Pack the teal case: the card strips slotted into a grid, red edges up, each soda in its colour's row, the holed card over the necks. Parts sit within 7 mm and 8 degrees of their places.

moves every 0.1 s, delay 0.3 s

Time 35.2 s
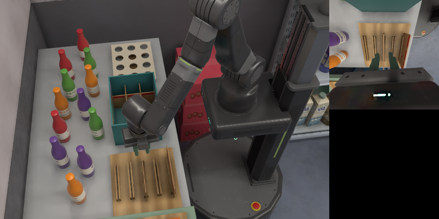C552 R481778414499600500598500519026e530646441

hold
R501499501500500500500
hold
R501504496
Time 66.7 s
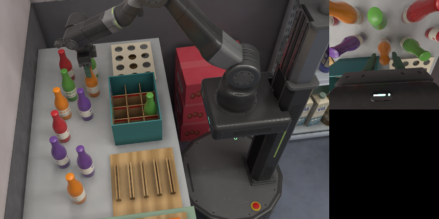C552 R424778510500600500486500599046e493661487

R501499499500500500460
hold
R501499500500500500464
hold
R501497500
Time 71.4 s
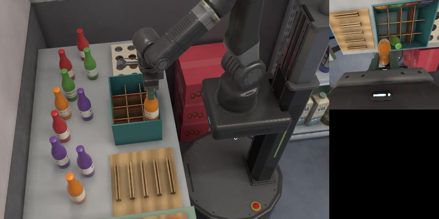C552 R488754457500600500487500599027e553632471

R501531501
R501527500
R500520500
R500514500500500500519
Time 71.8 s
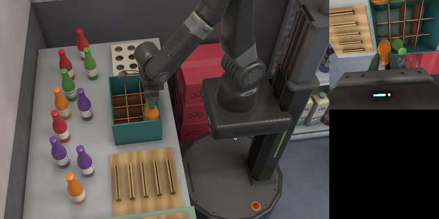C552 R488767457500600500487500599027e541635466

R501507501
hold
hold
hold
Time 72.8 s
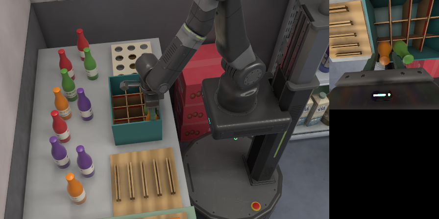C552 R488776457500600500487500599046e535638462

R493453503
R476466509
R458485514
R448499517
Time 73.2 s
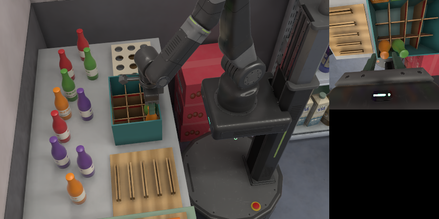C552 R487763457500600500487500599046e548633469

R446503517
R447504517
R447504517
R447503517
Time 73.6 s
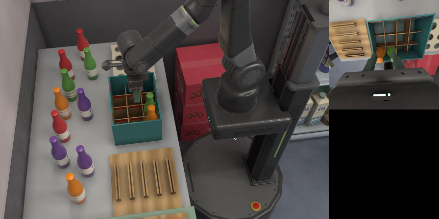C552 R469757463501600500487500599046e535637469

R447503517
R448503517
R449504517
R455507515
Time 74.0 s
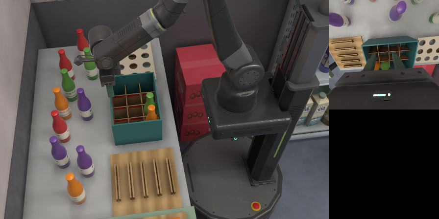C552 R446758470501600500487500599046e517644469

R463510512
R477513508
R491513503
R499508501
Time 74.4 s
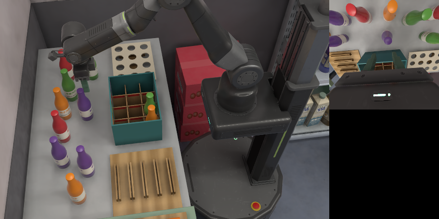C552 R425761477501600500487500599046e502654471

hold
R501500500
hold
hold
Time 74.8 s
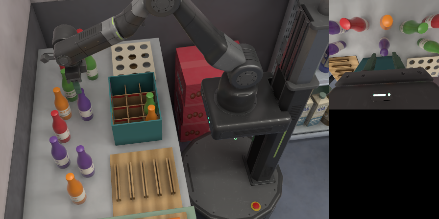C552 R420766479500600500487500599046e498657472

hold
hold
R502499500
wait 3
R501507500500499501500
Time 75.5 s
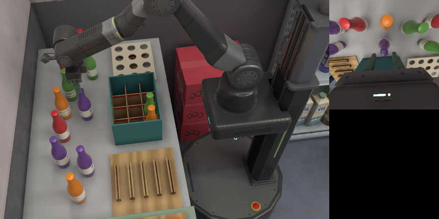C552 R421766479500600500487500599046e498657471

R501516500
R501521500
R501522500
R501517500
R501512500
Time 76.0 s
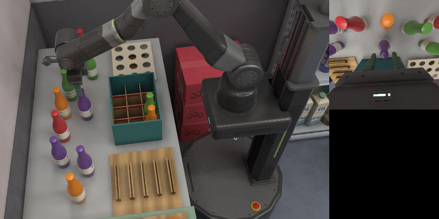C552 R421772479500600500486500599046e496659471

hold
R501501500
R501499500500500500460
R501499500500500500460
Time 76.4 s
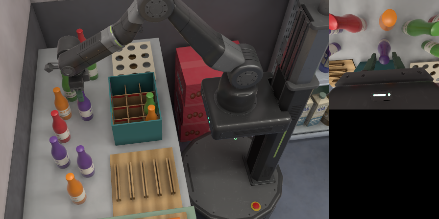C552 R421778479499600500486500599046e494661471

R501499500500500500460
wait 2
R501499500500500500468
R501498500
R501488500
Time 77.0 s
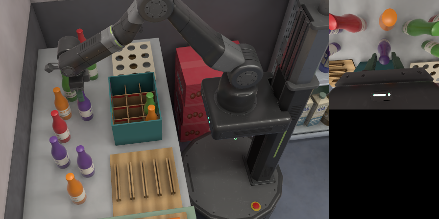C552 R421777479500600500486500599027e494661471

R501475500
R501459500
R503450501
R508447503
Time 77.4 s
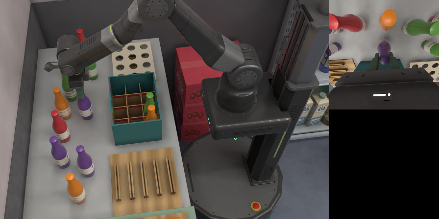C552 R421773479500600500486500599027e496659471

R513448505
R522453508
R531459511
R540469514
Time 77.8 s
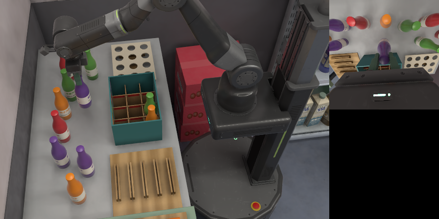C552 R424752480500600500486500599027e506651473

R545478516
R548487517
R549493518
R550497518
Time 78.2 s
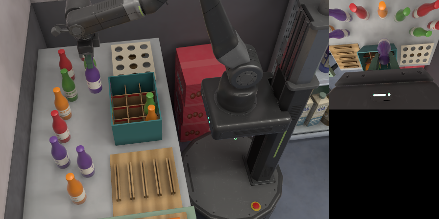C552 R440738486499600500486500599027e524641476

R550498518
R550499518
R549499517
R544499515
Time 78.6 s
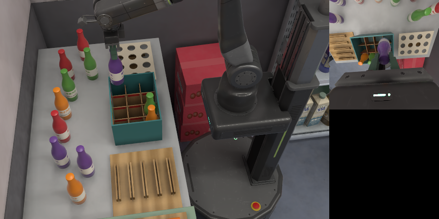C552 R461737493499600500486500599027e541634479

R536501513
R523506508
R511509504
R503506501
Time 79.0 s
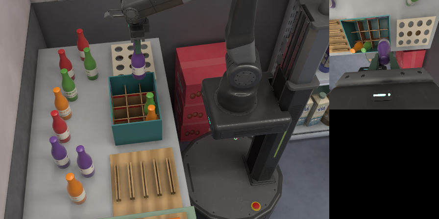C552 R479737500499600500486500599027e557631480

hold
hold
hold
hold
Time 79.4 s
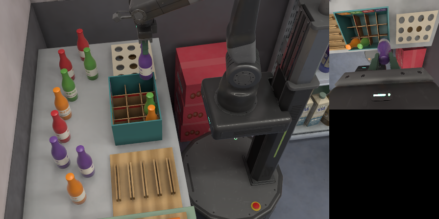C552 R482740501500600500486500599027e557631480

hold
R500499499
hold
R500499500
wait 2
R501509499
R502521499500501500500
R502529499
R501530499
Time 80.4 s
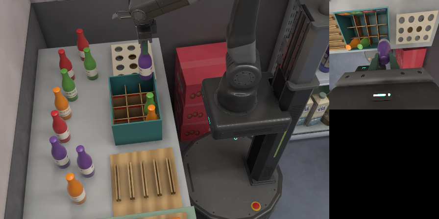C552 R482742501499600500486500599027e556631480

R500528500
R501526500
R501529500
R501532499
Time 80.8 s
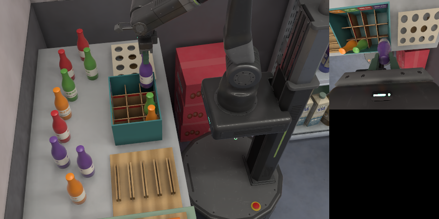C552 R482755501500600500487500599027e547633481

R500531499
R501527500
R501520500
R502514500500500500519
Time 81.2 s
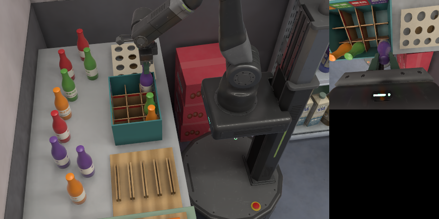C552 R482769501500600500487500599027e534636481

R501506500
hold
hold
R501500499
